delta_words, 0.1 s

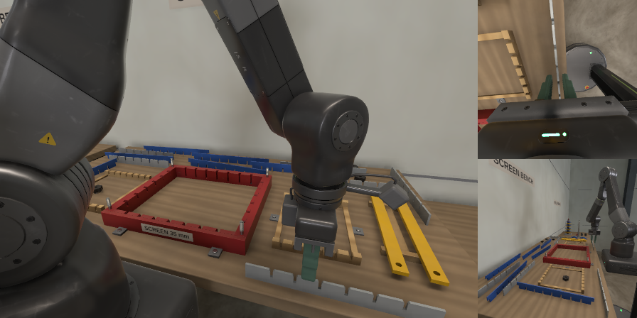R 104 288 274, 0 100 0, -31 0 -95, 20. Base. Camera 345, -1 36 93, 100 2 0

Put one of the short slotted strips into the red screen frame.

R left 1 down 10 near 1 B500500500
